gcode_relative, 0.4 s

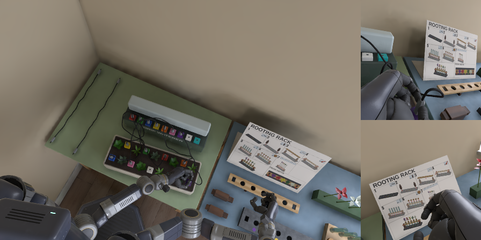R 478 -620 300, 48 57 -67, 77 -64 0, 12, tips 18 28 106, 18 66 108, 6 43 74, -10 41 66, -21 39 60. L 439 -344 137, 1 -82 -57, -99 6 -10, 1, tips 20 -36 106, 19 -58 108, 7 -45 62, -10 -43 56, -22 -42 51. Base. Camera 200 -272 1477, 36 7 -93, 40 -91 8

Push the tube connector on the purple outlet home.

T1 G91 G1 X0.1 Y-0.3 Z-0.1
T2 G91 G1 X0.1 Y-0.2 Z-0.5 A1.3 B0.9 C0.1 S0.0
